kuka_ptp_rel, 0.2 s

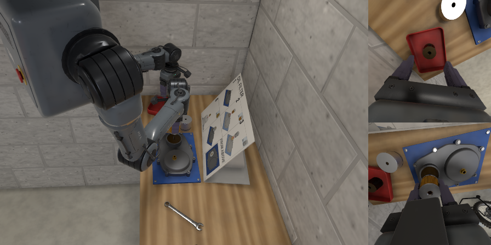R joints 9 -7 -28 82 -31 -94 90, 407 12 976, 0 0 -100, -51 -86 0, 46. L joints 16 -1 -4 77 6 -93 103, 524 219 981, 0 0 -100, -97 -25 0, 77. Torso joints 759. Base. Camera -156 -711 1879, 47 55 -69, 80 -59 7

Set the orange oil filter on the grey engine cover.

R: PTP_REL {A1 1.93, A2 1.36, A3 -1.66, A4 -4.92, A5 -3.57, A6 4.59, A7 5.01}
R: GRIP(45.0)
L: PTP_REL {A1 0.01, A2 -0.01, A3 0.01, A4 -0.12, A5 0.00, A6 0.12, A7 0.00}
